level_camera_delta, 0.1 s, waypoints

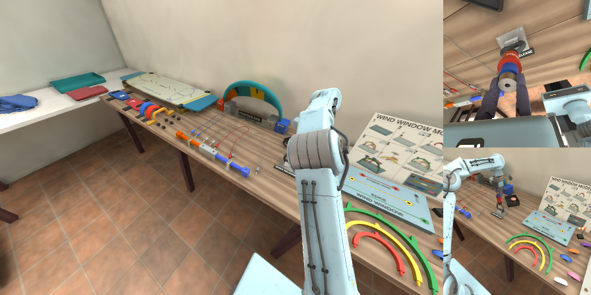R 379 446 510, 0 100 0, 70 0 -72, 27. Base. Camera 1460, 0 69 72, 100 0 0

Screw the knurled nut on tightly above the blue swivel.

R498500498500513501473 B500501500
